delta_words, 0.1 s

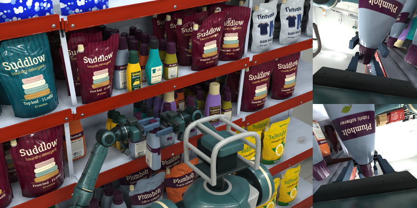R -10 877 1431, -80 0 -60, 60 1 -80, 70. L -8 845 1430, 85 0 52, -52 0 85, 33. Base. Camera 2121, 0 47 88, 100 0 0

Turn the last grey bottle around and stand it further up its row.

R right 0 L up 1 tipaway 0 close 31
